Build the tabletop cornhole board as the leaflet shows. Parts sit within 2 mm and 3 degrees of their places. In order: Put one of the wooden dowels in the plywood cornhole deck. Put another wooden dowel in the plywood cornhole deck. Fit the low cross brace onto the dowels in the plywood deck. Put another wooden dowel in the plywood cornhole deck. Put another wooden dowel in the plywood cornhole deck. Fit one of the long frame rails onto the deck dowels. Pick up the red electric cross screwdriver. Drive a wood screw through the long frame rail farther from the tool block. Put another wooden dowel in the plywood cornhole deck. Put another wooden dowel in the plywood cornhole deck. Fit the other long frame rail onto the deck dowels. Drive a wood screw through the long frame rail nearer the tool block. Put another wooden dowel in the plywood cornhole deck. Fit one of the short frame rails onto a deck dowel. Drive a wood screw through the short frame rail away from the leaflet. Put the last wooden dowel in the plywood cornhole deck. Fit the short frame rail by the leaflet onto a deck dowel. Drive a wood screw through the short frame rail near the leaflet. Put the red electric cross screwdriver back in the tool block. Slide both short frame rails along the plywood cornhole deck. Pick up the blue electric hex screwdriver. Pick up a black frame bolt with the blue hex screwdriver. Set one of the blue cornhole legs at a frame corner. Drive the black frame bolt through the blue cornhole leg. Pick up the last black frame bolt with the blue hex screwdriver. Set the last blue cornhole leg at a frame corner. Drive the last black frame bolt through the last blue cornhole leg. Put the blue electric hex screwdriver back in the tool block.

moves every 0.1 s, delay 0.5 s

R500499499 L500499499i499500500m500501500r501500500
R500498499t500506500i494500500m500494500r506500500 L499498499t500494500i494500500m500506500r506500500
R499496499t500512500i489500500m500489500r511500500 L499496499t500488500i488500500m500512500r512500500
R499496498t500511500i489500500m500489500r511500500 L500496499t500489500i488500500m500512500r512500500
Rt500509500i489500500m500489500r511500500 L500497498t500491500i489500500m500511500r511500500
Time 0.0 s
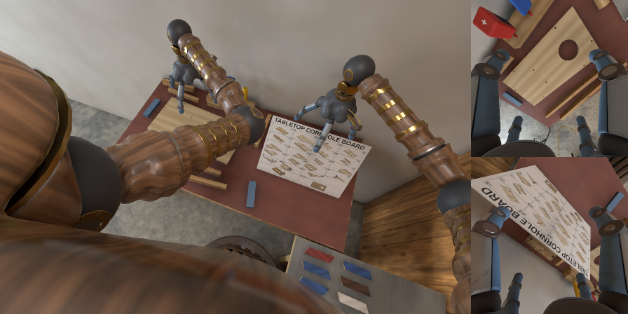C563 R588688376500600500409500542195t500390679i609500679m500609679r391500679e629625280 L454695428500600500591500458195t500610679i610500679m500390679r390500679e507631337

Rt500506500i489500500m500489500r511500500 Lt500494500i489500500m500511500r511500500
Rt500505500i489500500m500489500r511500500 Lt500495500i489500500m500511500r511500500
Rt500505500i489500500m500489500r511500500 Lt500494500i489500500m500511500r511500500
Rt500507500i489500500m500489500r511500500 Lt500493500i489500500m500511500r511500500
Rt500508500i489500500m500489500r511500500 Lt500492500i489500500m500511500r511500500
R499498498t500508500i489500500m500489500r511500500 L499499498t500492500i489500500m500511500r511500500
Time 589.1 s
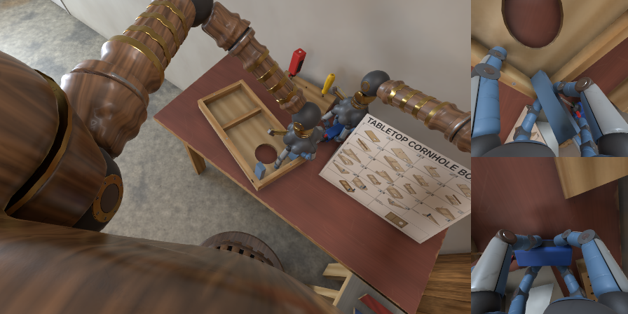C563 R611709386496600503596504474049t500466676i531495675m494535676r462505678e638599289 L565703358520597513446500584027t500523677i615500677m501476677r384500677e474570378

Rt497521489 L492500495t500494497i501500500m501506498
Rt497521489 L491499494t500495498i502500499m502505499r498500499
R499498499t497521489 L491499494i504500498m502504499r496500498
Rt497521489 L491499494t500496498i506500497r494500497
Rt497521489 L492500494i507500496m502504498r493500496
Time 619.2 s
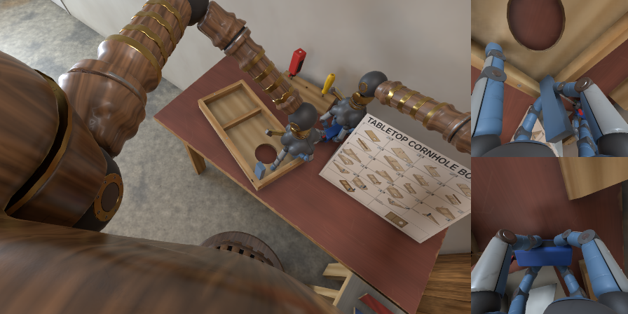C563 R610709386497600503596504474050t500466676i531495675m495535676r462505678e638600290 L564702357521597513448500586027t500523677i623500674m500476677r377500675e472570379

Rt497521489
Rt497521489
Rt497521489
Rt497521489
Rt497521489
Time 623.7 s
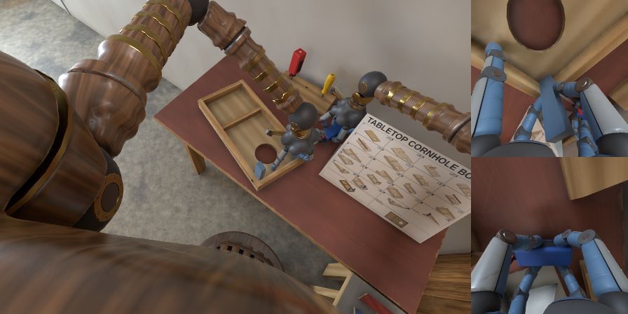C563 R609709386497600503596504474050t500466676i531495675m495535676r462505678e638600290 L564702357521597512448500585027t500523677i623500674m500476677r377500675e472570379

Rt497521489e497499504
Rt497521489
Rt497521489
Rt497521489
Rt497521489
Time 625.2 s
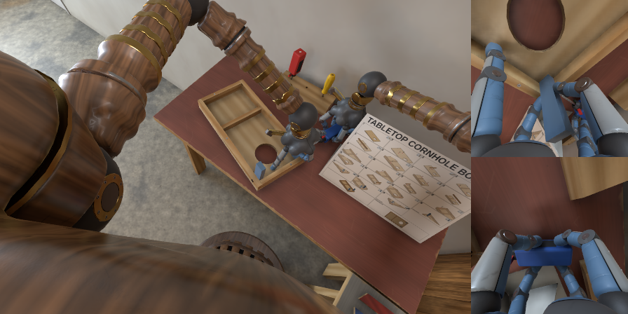C563 R609709386497600503596504474050t500466676i531495675m495535676r462505678e638599290 L564702357521597512448500585027t500523677i623500674m500476677r377500675e472570379

Rt497521489
Rt497521489
R498499498t497521489
Rt497521489
Rt497521489
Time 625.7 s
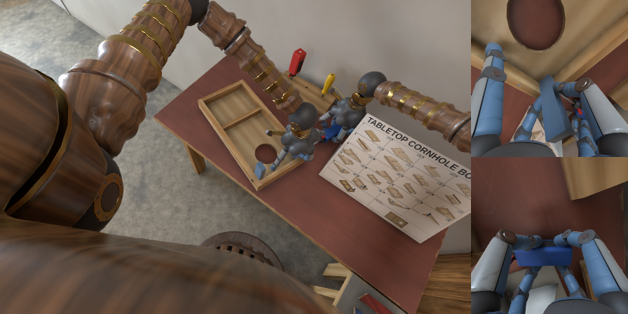C563 R609709386497600503596504474050t500466676i531495675m495535676r462505678e638599290 L564702357521597512448500585027t500523677i623500674m500476677r377500675e472570379

Rt497521489
R497499498t497521489 L502511501
R496499497t497521489 L503511502
R495499497t497521489
Rt497521489 L503510502
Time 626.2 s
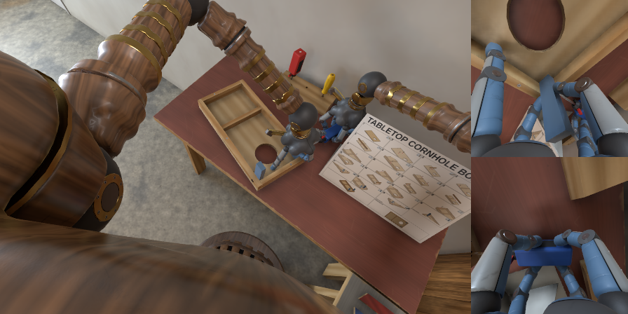C563 R609709385497600503596504474050t500466676i531495675m495535676r462505678e638599290 L564702357521597512448500585027t500523677i623500674m500476677r377500675e472570379

Rt497521489
Rt497521489
Rt497521489
Rt497521489
Rt497521489
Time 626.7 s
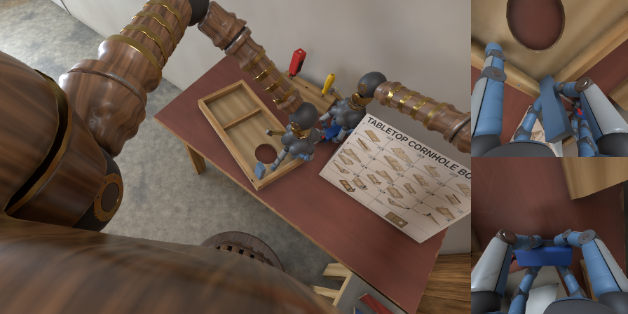C563 R609709385497600504596504473050t500466676i531495675m495535676r462505678e639599290 L564702357521597512448500585027t500523677i623500674m501476677r377500675e473570379

Rt497521489
Rt497521489
R495500497t497521489
Rt497521489
Rt497521489
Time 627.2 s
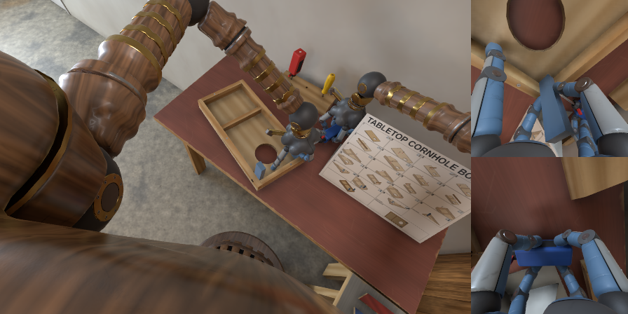C563 R609709385497600504596504474050t500466676i531495675m495535676r462505678e639599290 L564702357521597512448500585027t500523678i623500674m501476677r377500675e473570379

Rt497521489
Rt497521489
Rt497521489
Rt497521489
R495499497t497521489
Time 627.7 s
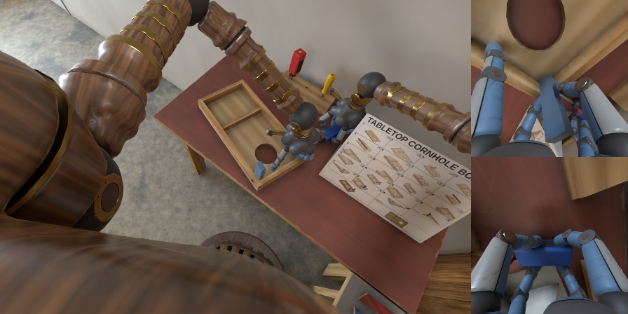C563 R609709385497600504596504474050t500466676i531495675m495535676r462505677e639599290 L564702357521597512448500585027t500523678i623500674m501476677r377500675e473570379

Rt497521489
Rt497521489
Rt497521489
Rt497521489
Rt497521489
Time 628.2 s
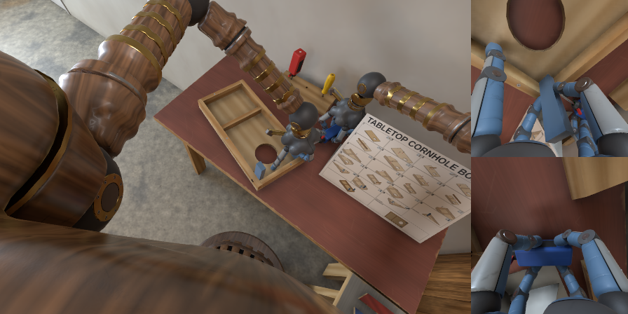C563 R609709385497600503596504474050t500466676i531495675m495535676r462505677e639599290 L564702357521597512448500585027t500523678i623500674m501476677r377500675e473570379

Rt497521489
Rt497521489
R495499497t497521489
Rt497521489
Rt497521489
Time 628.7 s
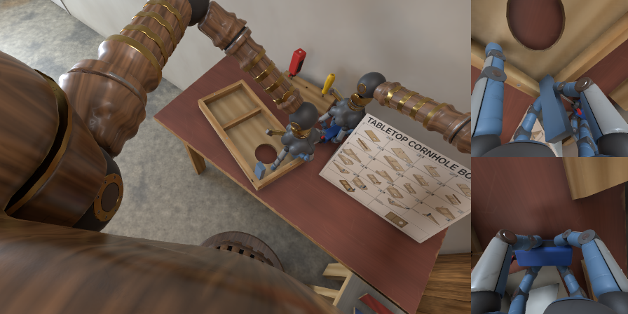C563 R608709385497600504596504474050t500466676i531495675m495535676r462505678e639599290 L564702357521597512448500585027t500523678i623500674m501476677r377500675e473570379

R495499497t497521489
Rt497521489
R495500497t497521489
R494500497t497521489
Rt497521489
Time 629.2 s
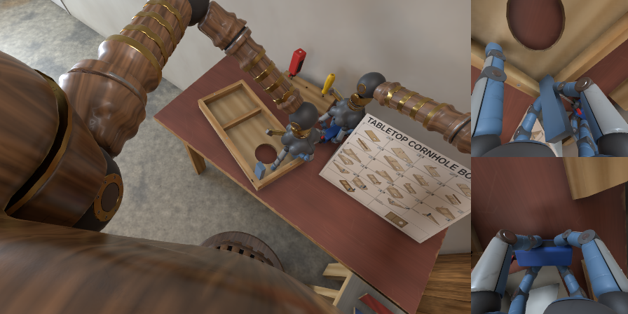C563 R608709385497600504596504474050t500466676i531495675m495535676r462505678e639599290 L564702357521597512448500585027t500523678i623500674m501476677r377500675e473570379

Rt497521489
Rt497521489
Rt497521489
Rt497521489
R494499497t497521489
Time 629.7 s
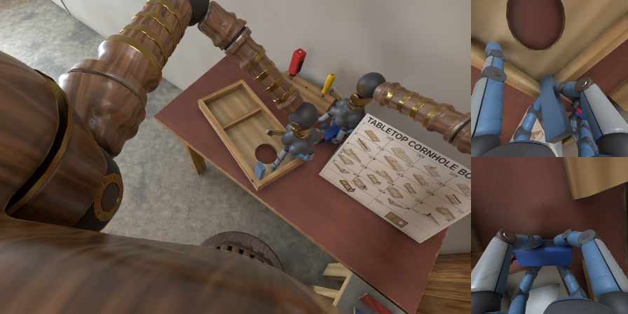C563 R608709385497600504596504474050t500466676i531495675m495536676r462505677e639599289 L564702357521597512448500585027t500523678i623500674m501476677r377500675e472570379

Rt497521489
Rt497521489
Rt497521489
Rt497521489
Rt497521489
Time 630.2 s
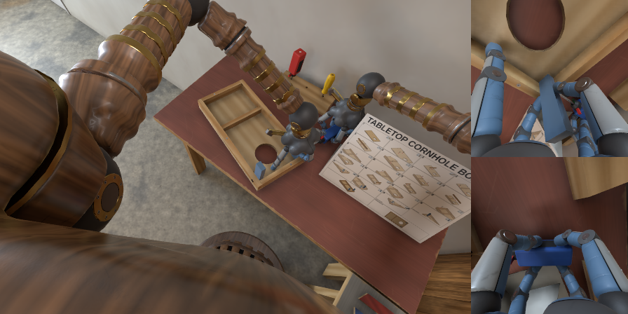C563 R608709385497600504596504474050t500466676i531495675m495536676r462505677e639599289 L564702357521597512448500585027t500523678i623500674m501477677r377500675e473570379

Rt497521489
Rt497521489
Rt497521489
Rt497521489
R495500497t497521489
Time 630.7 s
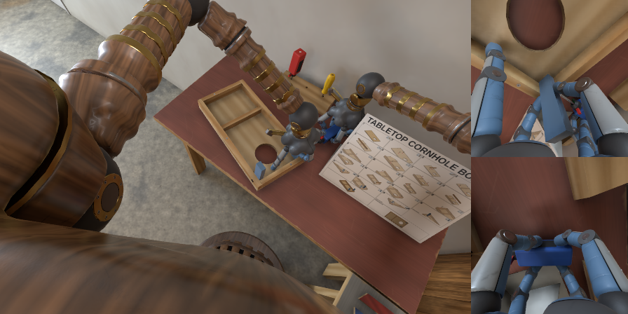C563 R607709385497600504596504474050t500466676i531495675m495536676r462505677e639599289 L564702357521597512448500585027t500523678i623500674m501477677r377500675e473570379

Rt497521489
R495499496t497520489
Rt497520489m518465478
R496499497497501500500t497518491
Rt497516493
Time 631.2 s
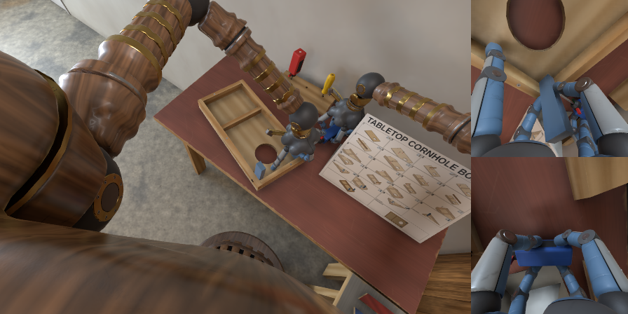C563 R607709385497600504596504474050t500466676i531495675m495536676r462505678e639599289 L564702357521597512448500585027t500523678i623500674m501477677r377500675e473570379

Rt497515493m519461476r536473477
Rt497515494
Rt497514494
Rt497514494
R498500499t497514494 L501510501
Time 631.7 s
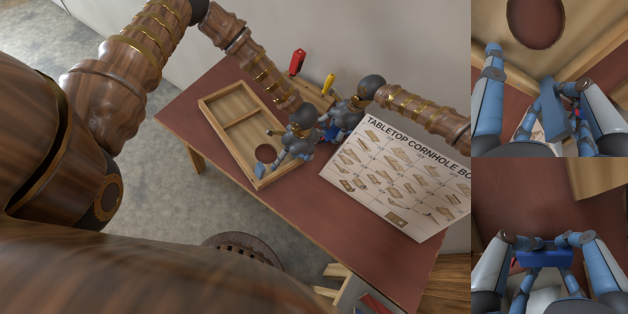C563 R607709385495600507596506474049t500470673i531497674m494539678r461508679e640600288 L564702357521597512448500585027t500523678i623500674m501477677r377500675e473570380

R500500500t497514494 L500510500
R502499501t497514494m519461475 L499510500
R504499501t497514494i474523484 L498510499
R508499504t497514494 L498508499
R512499507t497514494 L498505499
R518498510t497514494 L498502499
R523497512t500517492i473506485m506466480r536494478e487494517 L496498497
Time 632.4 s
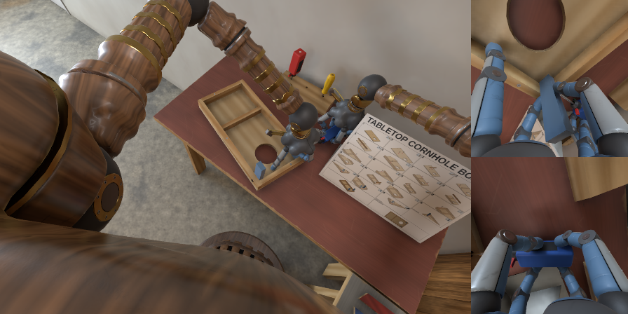C563 R607709385494600506596507474049t500470673i531496674m494538678r461507679e640600288 L564702357521597513448500585027t500523678i623500674m500477677r377500675e472570380

R521496509 L494497495
R515496505
Lt500489493i506500496m506524483r494500496
R503498498i475508486m507469483r535493481 L499499498t500492495m504517488
Lt500513509i523500483m504487510r477500483
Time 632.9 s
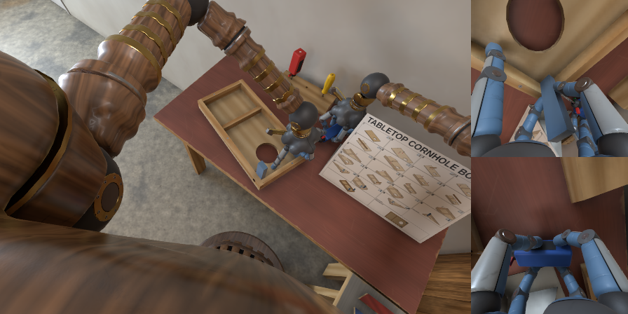C563 R610710387492600505596509475048t500467674i529493674m492535677r460504679e638601288 L564701358521597513448500586027t500524678i623500674m493477678r377500675e472570379

Lt500507509m504488510
Lt500500507m504490509r481500485
Lt500491502m501498503
Lm500503501
R499498499500500500500t500519491i475510486r534492481 L499499499m500504500
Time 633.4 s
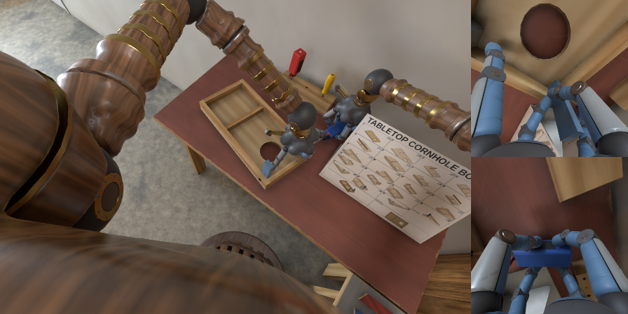C563 R613709388495600504596506473048t500467674i529492674m492534676r461506678e637599290 L563701356521597512448500586000t500509672i628500672m496494670r373500672e471569379

Lm500505500
R500498498 Lm500505500
Lm500505500
Rm505469483r534490481 Lm500506500
Lt500491495i502500498m500513492r498500498
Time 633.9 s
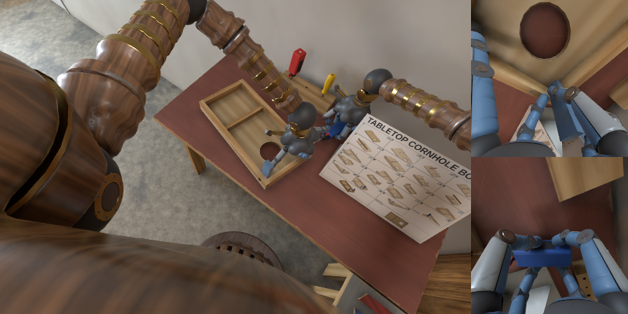C563 R613709388494600504596507473048t500467674i529492674m493534676r462506678e637600290 L563701356521597512448500586001t500507679i643500661m500486679r357500660e471569379

R501498500 Lt500490494i494500505m500514491r506500505
R503498501i475511485 Lt500496498i491500507m500505497r509500507
R505498502 Li494500505m500504497r506500505
R506498503 Li498500501r501500500
R507499503 Lt500497498i503500498r496500497
